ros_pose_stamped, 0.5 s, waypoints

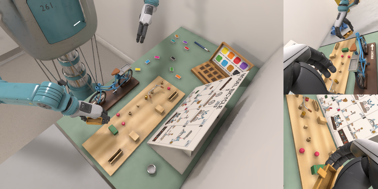R 489 -171 107, -3 -1 -100, 76 65 -3, 56, tips 15 7 124, 24 78 125, 7 78 125. L 373 220 232, -4 -23 -97, -62 77 -16, 45, tips 15 -17 125, 24 -76 125, 6 -77 125. Base. Camera 797 -277 735, -34 43 -84, 74 67 5
right_pose: {position: {x: 0.4888, y: -0.1710, z: 0.1073}, orientation: {x: -0.416, y: -0.909, z: 0.012, w: 0.012}}
right_gripper: {position: 0.0563}
right_thumb: {thumb_x: 0.0149, thumb_y: 0.0066, thumb_z: 0.1244}
right_index: {index_x: 0.0240, index_y: 0.0779, index_z: 0.1252}
right_middle: {middle_x: 0.0065, middle_y: 0.0779, middle_z: 0.1248}
left_pose: {position: {x: 0.3725, y: 0.2195, z: 0.2321}, orientation: {x: 0.323, y: -0.939, z: 0.103, w: 0.059}}
left_gripper: {position: 0.0448}
left_thumb: {thumb_x: 0.0148, thumb_y: -0.0167, thumb_z: 0.1245}
left_index: {index_x: 0.0236, index_y: -0.0764, index_z: 0.1252}
left_middle: {middle_x: 0.0061, middle_y: -0.0766, middle_z: 0.1251}
base: {forward: 0.0000, left: 0.0000, turn_left: 0.000}

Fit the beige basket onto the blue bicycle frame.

right_pose: {position: {x: 0.4437, y: -0.1347, z: 0.1501}, orientation: {x: -0.622, y: -0.782, z: 0.021, w: 0.023}}
right_gripper: {position: 0.0418}
right_thumb: {thumb_x: 0.0160, thumb_y: 0.0305, thumb_z: 0.1222}
right_index: {index_x: 0.0228, index_y: 0.0653, index_z: 0.1232}
right_middle: {middle_x: 0.0061, middle_y: 0.0654, middle_z: 0.1217}
left_pose: {position: {x: 0.3726, y: 0.2195, z: 0.2322}, orientation: {x: 0.323, y: -0.939, z: 0.103, w: 0.059}}
left_gripper: {position: 0.0449}
left_thumb: {thumb_x: 0.0149, thumb_y: -0.0166, thumb_z: 0.1241}
left_index: {index_x: 0.0236, index_y: -0.0762, index_z: 0.1252}
left_middle: {middle_x: 0.0061, middle_y: -0.0767, middle_z: 0.1250}
base: {forward: -0.0002, left: -0.0001, turn_left: 0.000}
